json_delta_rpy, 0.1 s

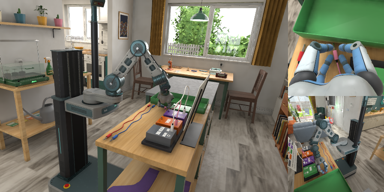R 480 319 38, -12 65 -75, 79 -40 -47, 31, tips 0 -25 158, 25 0 157, 0 25 158, -25 0 158. Base. Camera 899 -949 517, -41 86 -31, 89 45 6

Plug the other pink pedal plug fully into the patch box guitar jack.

{"arm": {"position": {"x": 0.1, "y": 0.1, "z": -4.2}}}
